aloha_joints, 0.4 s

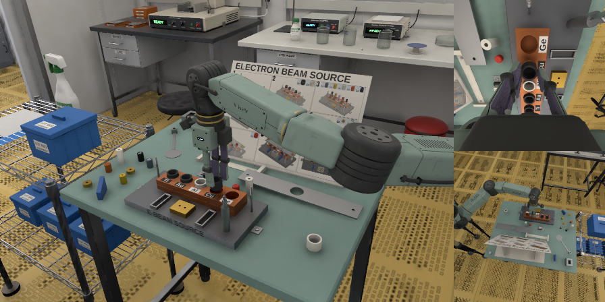R joints -59 105 84 71 78 100 -15, 788 222 93, 0 0 -100, 0 100 0, 30. Torso joints 617. Base. Camera 321 849 595, 49 -72 -49, -84 -54 -5
[-1.022, 1.824, 1.469, 1.248, 1.358, 1.745, -0.254, 0.25, 0.617, 0.000, 0.000, 0.000]

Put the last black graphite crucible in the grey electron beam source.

[-1.023, 1.821, 1.470, 1.251, 1.361, 1.741, -0.255, 0.19, 0.617, 0.000, 0.000, 0.000]
